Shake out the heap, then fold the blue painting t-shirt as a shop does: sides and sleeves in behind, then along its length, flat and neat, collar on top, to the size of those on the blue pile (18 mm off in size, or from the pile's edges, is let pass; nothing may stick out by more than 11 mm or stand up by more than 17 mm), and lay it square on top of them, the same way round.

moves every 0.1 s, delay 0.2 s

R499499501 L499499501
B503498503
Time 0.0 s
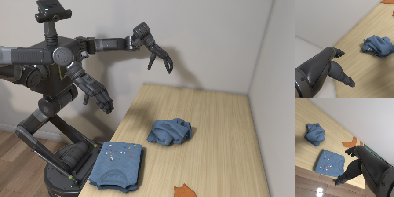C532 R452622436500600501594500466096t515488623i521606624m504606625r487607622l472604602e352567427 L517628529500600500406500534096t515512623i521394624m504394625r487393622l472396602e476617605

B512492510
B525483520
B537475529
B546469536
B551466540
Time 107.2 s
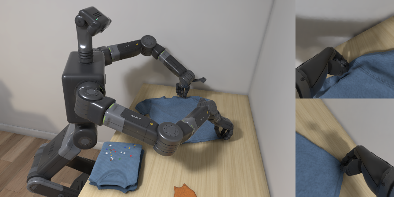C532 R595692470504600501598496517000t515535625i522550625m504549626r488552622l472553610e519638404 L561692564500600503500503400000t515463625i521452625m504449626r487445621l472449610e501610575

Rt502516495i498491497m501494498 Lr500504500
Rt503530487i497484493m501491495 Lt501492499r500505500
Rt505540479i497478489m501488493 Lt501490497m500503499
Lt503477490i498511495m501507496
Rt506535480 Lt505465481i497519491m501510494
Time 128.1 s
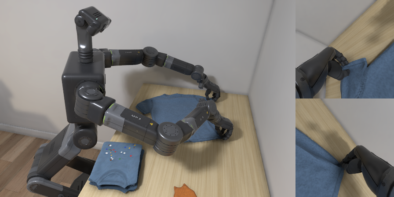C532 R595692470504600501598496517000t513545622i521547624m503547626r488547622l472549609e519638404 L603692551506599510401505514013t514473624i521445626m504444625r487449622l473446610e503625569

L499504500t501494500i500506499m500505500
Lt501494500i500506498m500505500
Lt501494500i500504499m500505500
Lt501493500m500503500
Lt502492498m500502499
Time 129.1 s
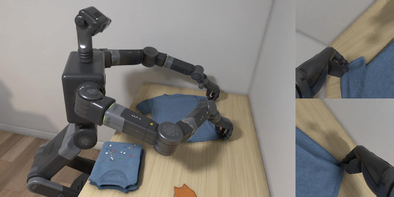C532 R595692470504600501598496517000t513545622i521547624m503547626r488547622l472549609e519638404 L603692551506599510401505514000t513464624i521452625m506452626r488453622l472451609e503625569

Li497521489
L499503501t507463481m501512493
hold
hold
L498504500t507463481
hold
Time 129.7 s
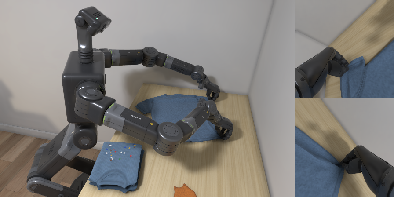C532 R595692470504600501598496517000t513545622i521547624m503547626r488547622l472549609e519638404 L603692551507599510401505514000t513463624i522452625m503452626r488453622l472451609e503625569

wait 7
L498503501
hold
hold
hold
hold
hold
R498501499 L498499500
R498499499500501499500 L497495500500499499500
R497497499500501498500 L496489500501497498500
R496494499 L495482500501496498500
R496491499500500497500 L493478499501496498500
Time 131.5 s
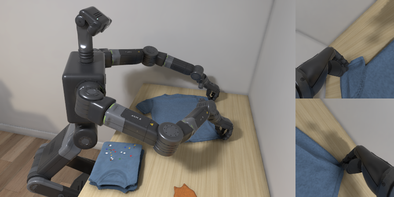C532 R595692470505600501598495517000t513545622i521547624m503547626r488547622l472549609e519638403 L603692551507599510401506513000t513462624i522452625m503452626r488453622l472451609e502624570

R496490499501500496500 L491478499501495497500
R494491500501500496500 L489479499501495497500
R493492500501501497500 L488479498501495498500
R493492500500501497500 L486480498501495498500e496481508
R493492499500500497500 L485482498501495498500
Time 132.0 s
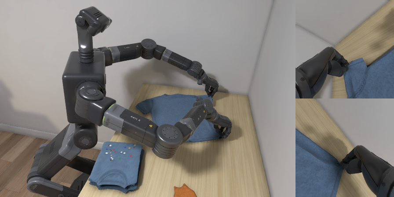C532 R593688470510599502598489516000t513545622i521547624m503547626r488547622l472549609e518637400 L600681551511599512401510505000t513462624i522452625m503452626r488453622l472451609e500615576

R492492499500500497500 L483483498501495498500
R491492499501500497500 L482484498501496499500
R490493500501500497500 L481485498501496498500
R490494499500501497500 L481486498501496498500
R490495499500501497500 L479488497501496498500
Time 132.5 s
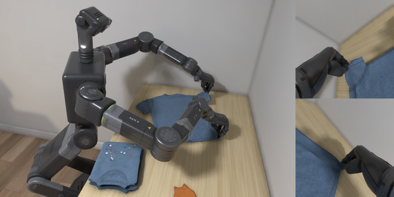C532 R590685469516599502597484516000t513545622i521547624m503547626r488547622l472549609e516637397 L592673550513598515401514497000t513462624i522452625m503452626r488453622l472451609e497606581

R490495499 L479489497501495499500e494489506
R490495499500500498500 L479491497501495499500e494489505
R490496499500500497500 L479491497501496498500e494489505
R489497499501500497500 L478493497501496498500
R489497499501500498500 L478494497501496499500
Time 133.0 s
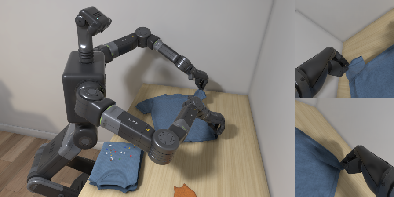C532 R585682469521598503597479515000t513545622i521547624m503547626r488547622l472549609e514637393 L581667548515597518402518488000t513462624i522452625m503452626r488453622l472451609e492599587

R490496499500500498500 L480495498501496499500
R491497499500501498500 L482496498501497499500
R492498499500501498500 L485497498501498499500
R494499500500500498500 L488497498501498499500
hold
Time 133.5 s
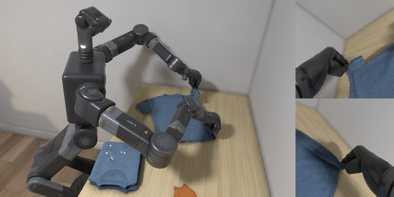C532 R581681468525597503596475514000t513545622i521547624m503547626r488547622l472549609e512638390 L572665547517596521404521483000t513462624i522452625m503452626r488453622l472451609e489597589

L497499500
hold
hold
R499498500
hold
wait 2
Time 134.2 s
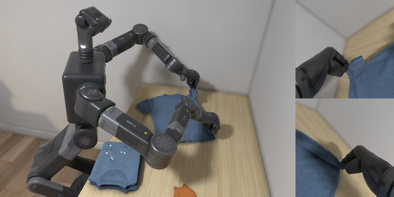C532 R580681468526597503596474514000t513545622i521547624m503547626r488547622l472549609e512639390 L570665547517596522404521482000t513462624i522452625m503452626r488453622l472451609e489597590

R499498500
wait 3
R498499500 L496499500
R496498500500500499500e500497498 L493499499500499499500
R494498499 L489499499500498499500
R493498499500500498500 L486499498501497499500
